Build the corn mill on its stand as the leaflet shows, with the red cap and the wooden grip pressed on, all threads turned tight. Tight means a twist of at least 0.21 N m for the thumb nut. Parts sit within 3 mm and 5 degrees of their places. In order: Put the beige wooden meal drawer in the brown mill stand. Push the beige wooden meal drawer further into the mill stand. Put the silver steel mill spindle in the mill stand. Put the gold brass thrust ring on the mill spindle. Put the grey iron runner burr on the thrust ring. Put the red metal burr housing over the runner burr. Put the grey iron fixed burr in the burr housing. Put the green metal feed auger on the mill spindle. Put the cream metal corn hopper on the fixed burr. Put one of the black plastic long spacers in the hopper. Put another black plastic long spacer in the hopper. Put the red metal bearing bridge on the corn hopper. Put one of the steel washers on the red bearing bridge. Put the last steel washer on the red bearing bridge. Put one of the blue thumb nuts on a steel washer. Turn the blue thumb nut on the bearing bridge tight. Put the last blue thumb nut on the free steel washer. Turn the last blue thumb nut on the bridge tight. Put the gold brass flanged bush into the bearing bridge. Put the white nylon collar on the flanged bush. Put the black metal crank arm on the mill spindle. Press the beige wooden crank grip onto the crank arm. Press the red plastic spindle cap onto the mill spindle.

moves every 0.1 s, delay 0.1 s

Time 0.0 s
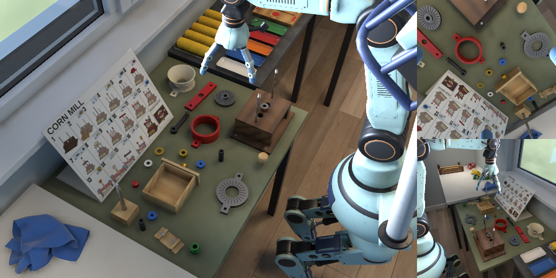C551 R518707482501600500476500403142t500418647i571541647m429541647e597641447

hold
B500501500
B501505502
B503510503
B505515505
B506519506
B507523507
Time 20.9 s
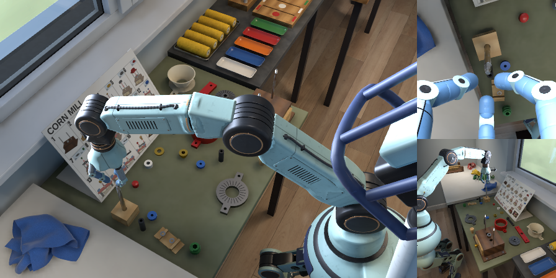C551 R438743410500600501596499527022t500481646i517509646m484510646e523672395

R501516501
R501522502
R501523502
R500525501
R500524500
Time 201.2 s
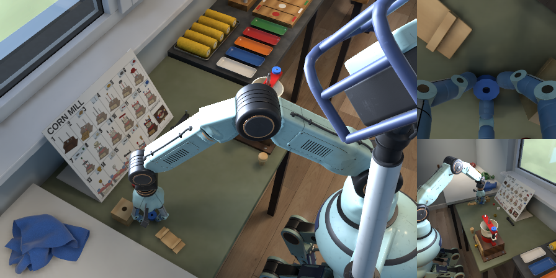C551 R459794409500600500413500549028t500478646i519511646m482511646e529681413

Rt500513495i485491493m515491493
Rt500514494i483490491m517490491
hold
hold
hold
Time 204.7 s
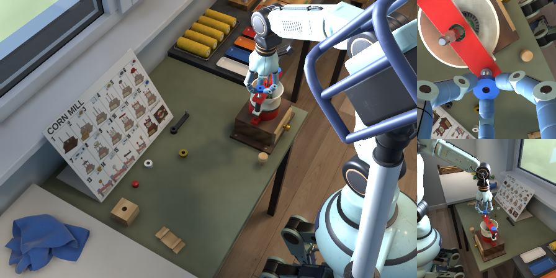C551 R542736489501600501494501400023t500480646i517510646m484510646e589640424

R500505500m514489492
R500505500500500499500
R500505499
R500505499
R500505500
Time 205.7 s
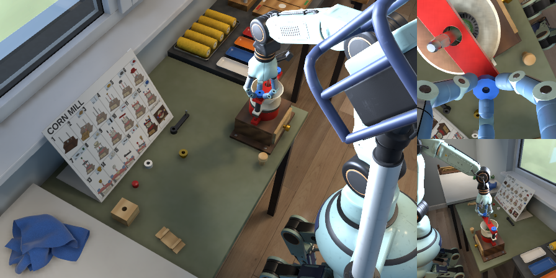C551 R542741488501600502494502400023t500480647i517510646m483509646e588640425

hold
R500501500501525501500
R500500500501549501500
R500500500500558501500
R500501500500559501500
R500501500501559501500
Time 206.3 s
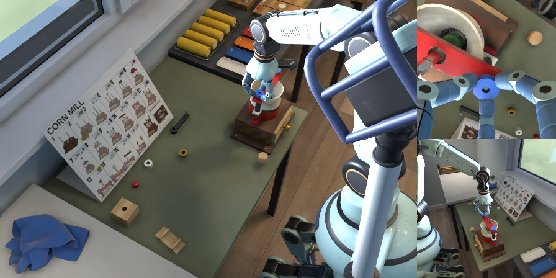C551 R542741489501600502450503414023t500480647i517510646m484510646e588640425

R501501500501558501500
R501501500500559501500
R500501500500559501500t500514493m514488492
R500501500501559501500
R501500499501559502500
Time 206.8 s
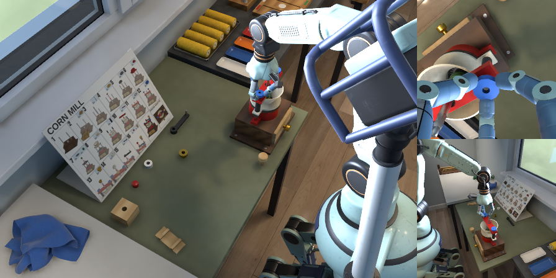C551 R542741489502600502402502518023t500480646i517510646m484510646e587641426

R501500499501559502500
R500501500500558501500
R500501500500559501500
R500501500501559501500
R500501499501558501500
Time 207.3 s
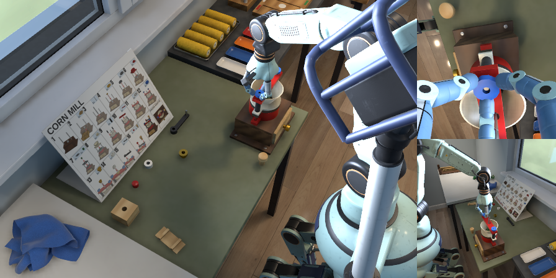C551 R542741489502600501473499596023t500481646i517510646m483510647e587641426

R500500499500559502500
R500500500500559502500
R500501500501558501500
R500501500501559501500
R500500500501559501500
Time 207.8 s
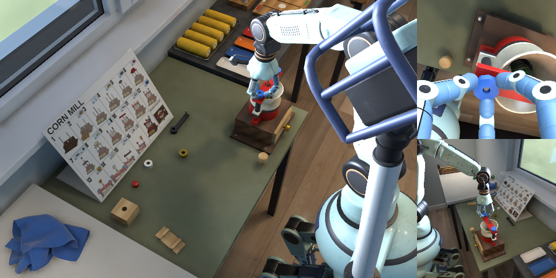C551 R542741489501600501574498567023t500481646i517510646m484510646e588640425

R500501500500559501500
R500501500500559501500t500511496i489493494m510490494
R500500500501559501500t500504498i496497498m503497498
R500501500501554501500t500499500i501501500m499501500
R499501500500534501500t500497500i503502500m497502500
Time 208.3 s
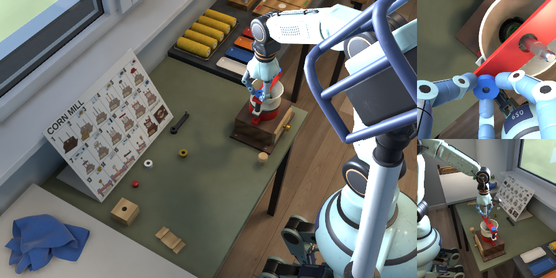C551 R542741489501600501593499463024t500480646i518510646m483510647e588640425

R500501500500508500500t500495500i504503500m496502500
R500500500500477499500t500494500i504503500m494502500
R500500500500453499500t500497500i503502500
R500500500500443499500m497501500
R500500500499442499500m499500500
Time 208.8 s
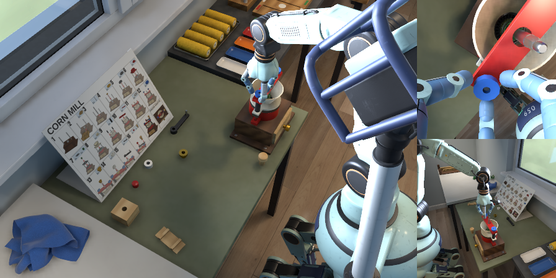C551 R542742489501600502595499469036t500474646i522513647m478513646e588640425

R500500500499441499500
R500500500499441499500
R500500500500442499500
R500500500500441499500
R500500500499443499500
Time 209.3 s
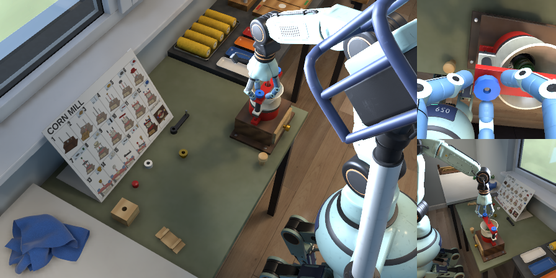C551 R542742489501600501569498572037t500474646i523513647m477513647e588640425

R500500500499442499500
R500500500499442499500
R500500500500441499500
R500500500500442499500
R500500500499443498500
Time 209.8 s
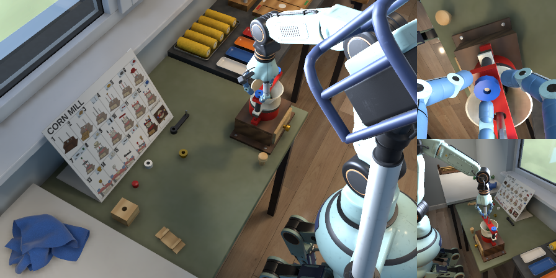C551 R542742489501600501466499594037t500474646i523513647m477513647e588640425

R500500500499441498500
R500500500500441499500
R500500500500442499500
R500500500499442499500
R499500500499442499500
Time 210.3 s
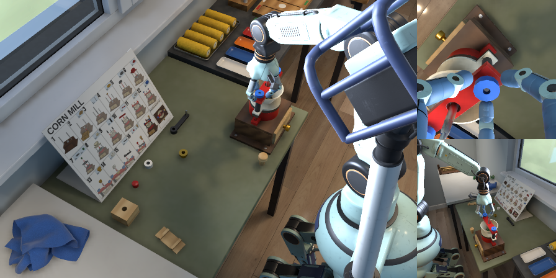C551 R542742489502600502403501522037t500474646i523513647m477513647e588640425

R500500500500442499500
R500500500500442499500
R500500500500441498500
R500500500500442498500
R500500500499442499500
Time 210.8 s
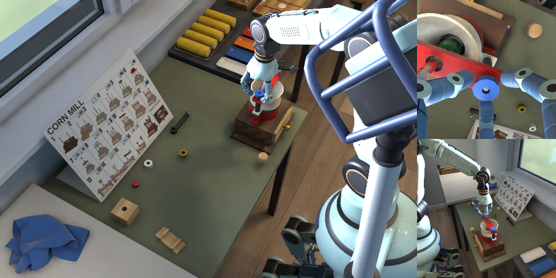C551 R542742489501600502447503415037t500474646i523513647m477513647e588640425

R500500500499442499500
R500500500500447499500
R500500500500467500500
R500500500500488500500
hold
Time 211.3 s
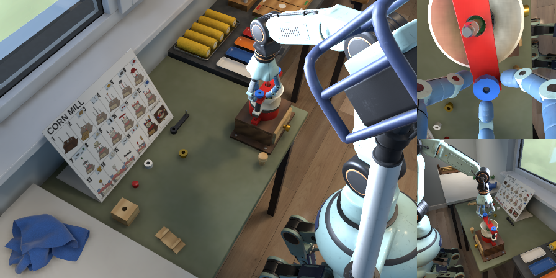C551 R542742489501600502538501407037t500474646i523513647m477513647e588640425

hold
R500500500500500500500t500502499i498499499m503499499
R501500500t500506498i492495497m508496497
Rt500502499i497498499m503499499
Rt500505498i493496497m507496497
Rt500509497i489494495m511494495
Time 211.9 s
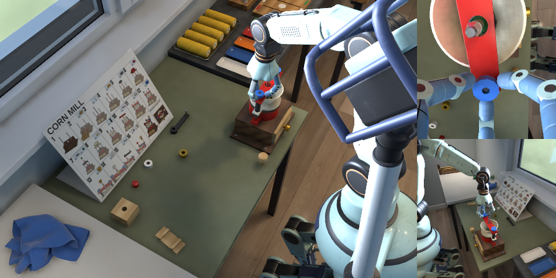C551 R542742489501600502539501408027t500478645i519511645m482511645e588640425

Rt500506498i492496497m508495497
Rt500506498
Ri493496497
R500500500500513500500m508495497
R500500500500537501500t500506498i492496497
R500500500500553501500m508495496
R500500501500558501500t500507498i490496496m509494496
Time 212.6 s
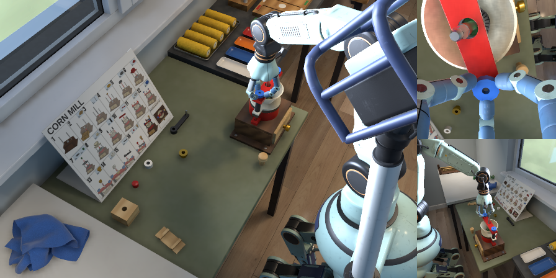C551 R542742489501600502514502401024t500479645i518509645m483510645e588640425

R500500501500558501500t500508497i489495495m511493495
R500500500500558501500t500509496i487494494m511492494
R500500500500558501500
R500500500501558501500
R500500500501558501500
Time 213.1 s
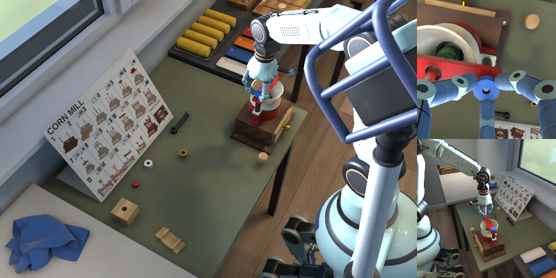C551 R542742489501600501417502444023t500480645i517509645m483511645e588640425

R500500500500559502500
R501500501500558502500i488495494
R501500501500559501500
R500500500500559501500
R500500500500558501500
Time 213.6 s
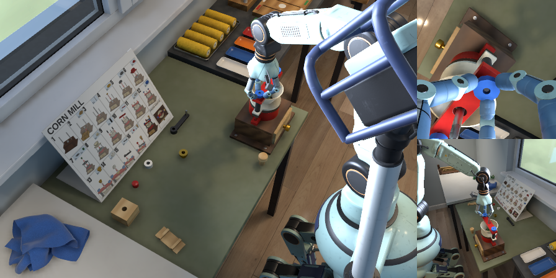C551 R542742489501600502413500550023t500480645i517510645m483511645e588640425

R501500500501557502500
R501500500501558502500
R501500500500558501500
R501500500500558501500
R501500500500558501500
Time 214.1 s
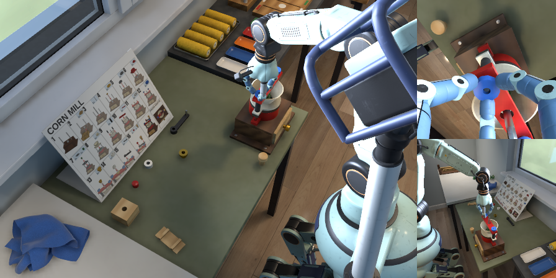C551 R542742489500600502495498600023t500481645i517510645m483511645e588640425

R501500500500560502500t500508497i486495494m511491493
R501500500500559502500
R501500500501559501500
R500500500500559501500
R500500499500558501500
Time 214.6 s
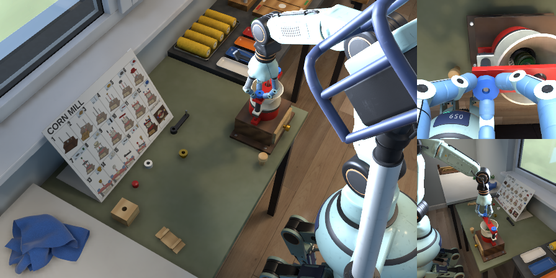C551 R542742489501600502592499538023t500480645i517509645m483510645e588640425

R500500499500559501500t500504498i493498497m506496497
R500500499500559501500t500499500i500499500m501500500
R500500500500544501500t500498500i502501500m498501500
R500500500500522500500t500498500
R500501500500492499500
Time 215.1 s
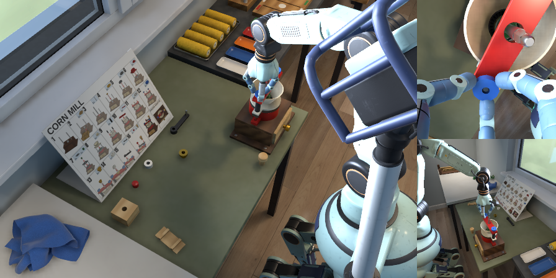C551 R542742489501600502580500440026t500478645i519509645m483511645e588640425

R500501500500463499500
R500500500500447499500
R500499500500443499500
R500500500500441499500
R500500500500442499500
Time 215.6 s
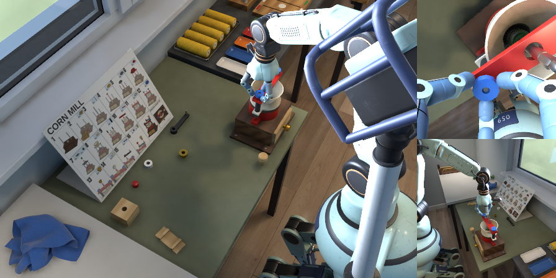C551 R543742489501600502600499490029t500477645i519511645m481511645e588640425

R500500500500442499500
R500500500500441499500
R500500500500441498500
R500500500499442498500
R500500500499441499500
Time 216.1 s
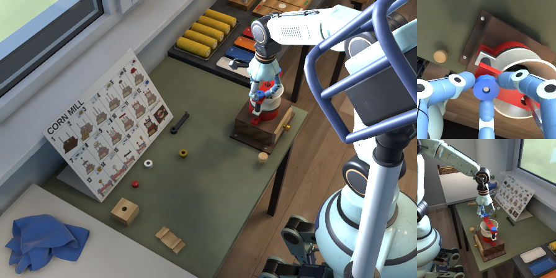C551 R543742489501600503543497590029t500477645i519511645m481511645e588640425

R500500500500442499500
R500500500500441499500
R500500500500442498500
R500500500500442498500i501500500m499500500
R500500500499441499500
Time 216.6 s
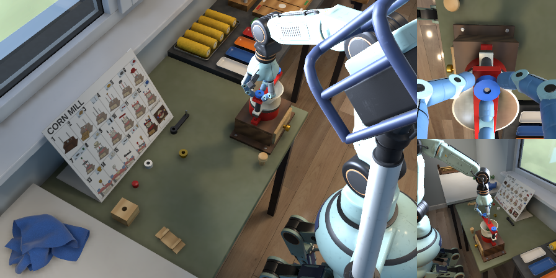C551 R543742489501600502438499578029t500477645i519511645m481511645e588640425

R500500500499442499500
R500500500500442499500t500499501i501501501m499501501
R500500500500442498500t500498501i501501501m498501501
R500500500500442498500
R500500500500441499500i501501501m499501501
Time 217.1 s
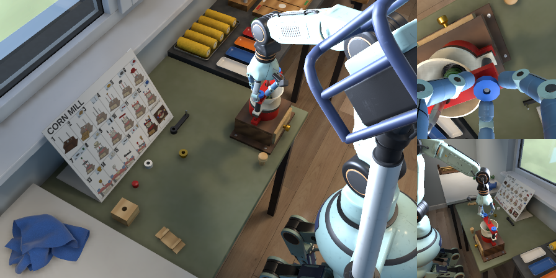C551 R542742489500600501401501490031t500476646i521511645m480511645e588640425

R500500500500441499500t500499501m499501501
R500500500500442499500t500499500i501501500
R500500500500442499500t500499500m499501500
R500500500500441499500
R500500500500441499500
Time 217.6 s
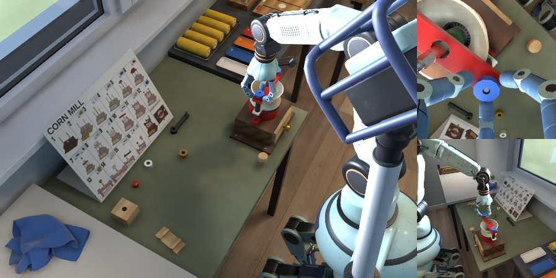C551 R542742489501600501476502403035t500474646i522513646m478513647e588640425

R500500500500455499500
R500500500500478499500
hold
hold
hold
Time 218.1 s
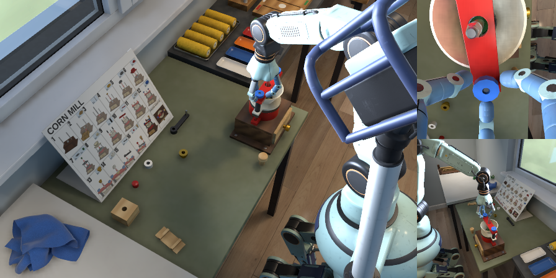C551 R542742489501600502539501408036t500474646i522513646m477513646e588640425

Rt500504499i496497499m504497499
Rt500502500i499499500m502499500
Rt500504499i495497498m505497498
Rt500503501i498499501m502499501
Rt500504501i493496501m507496501
Rt500499500i498499501m502499501
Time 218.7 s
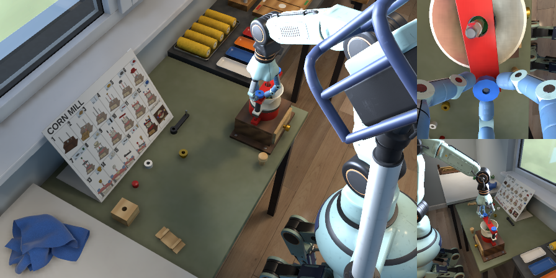C551 R542742489501600502539501408028t500478646i519511646m481511646e588640425

Rt500498500m499500500
Rt500506498i495497497m506497497
Rt500512496i488494494m512493494
R500500500500504500500
R500500500500525501500
R500500499501547501500
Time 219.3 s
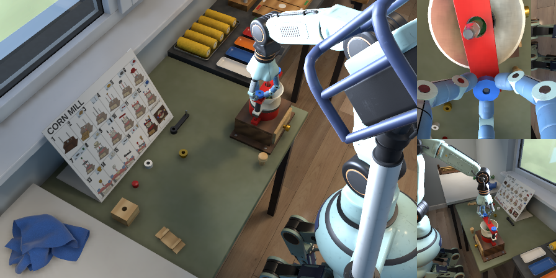C551 R542742489501600502532501405024t500480646i517509646m483510646e588640425

R500500499501556501500i488494494m512492494
R500500500500559501500t500511495i486494493m513491493
R500500500500560501500t500512495i485493492m515491492
R500500500501558501500t500513494i484493491m515490491
R500500500501558501500
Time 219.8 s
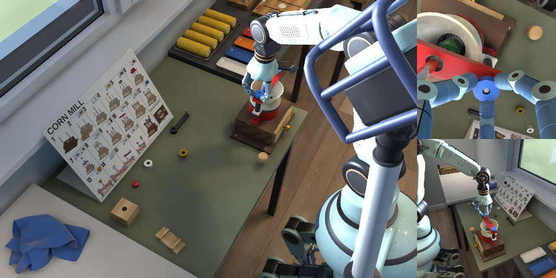C551 R542742489502600502432502427023t500480646i517509646m483511646e588640425

R499500500500559501500i484494492m515489491
R500500500500558501500
R500500500501558501500
R500500500501559501500
R500500501501558501500
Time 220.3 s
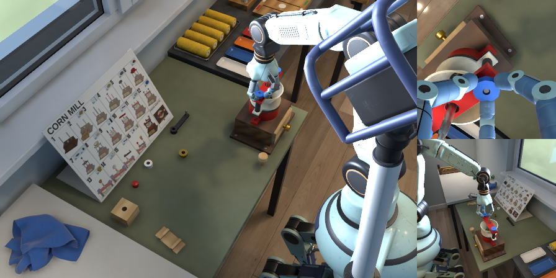C551 R542742488502600502404502529023t500481646i517509646m483511646e587641426

R500500501500559501500
R500500501501558502500
R501500500501558502500i483495492
R501500500501559501500
R501500501500559501500
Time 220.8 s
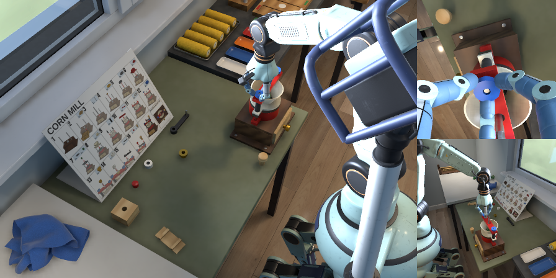C551 R542742488502600501484499599023t500481646i517509646m483511646e587641426

R501500500501559501500
R501500500501558501500
R501500500501559501500
R501500500501559501500
R501500500501559501500
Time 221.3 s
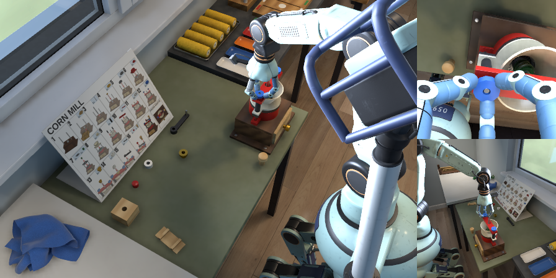C551 R542742489501600501575498566023t500481646i517509646m483511646e587641426

R501500500500558501500
R501500499500558501500t500509496i487496494m511491494
R501500499501560501500t500503499i495499498m504497498
R501500499501555501500t500499500i501501500m499501500
R500500499501533501500t500497500i503502500m497502500
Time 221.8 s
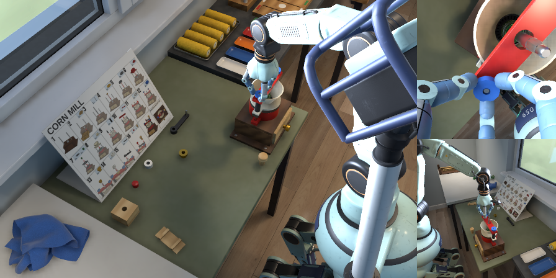C551 R542742489501600502588500452024t500480646i517509646m483511646e587641426

R500500500500508500500t500496500i503503500m496502500
R500500500499477499500
R500500500499453499500i502501500
R500500500500444499500t500499500i502501500m498501500
R500500500500441499500t500499500
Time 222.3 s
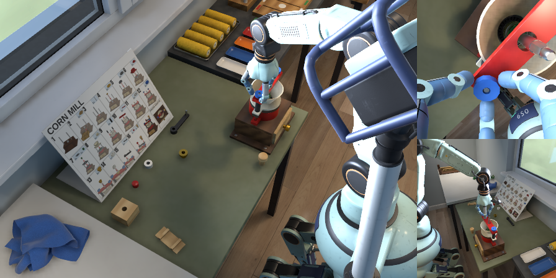C551 R542742489501600501594499467033t500475646i521512646m479513646e587641426

R500500500500441499500m499500500
R500500500499442499500t500499500
R500500500499441499500
R500500500499441499500
R500500500500442499500
